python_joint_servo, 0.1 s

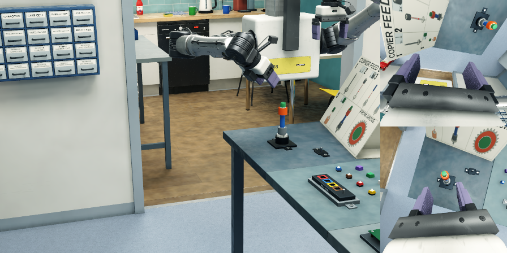R joints 104 51 -99 77 143 -91 95, 550 -283 246, -27 65 -71, 92 39 0, 52. L joints 121 15 -89 90 121 -98 78, 449 -9 367, 0 0 -100, 0 -100 0, 94. Torso joints 275. Camera 2147 -939 620, -93 22 -30, 24 97 -3
right.servo_j([1.818, 0.898, -1.728, 1.352, 2.498, -1.582, 1.653])
right.gripper.move(0.052)
left.servo_j([2.120, 0.253, -1.554, 1.570, 2.106, -1.717, 1.361])
left.gripper.move(0.094)
torso.move(0.275)

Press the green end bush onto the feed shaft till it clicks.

finish()
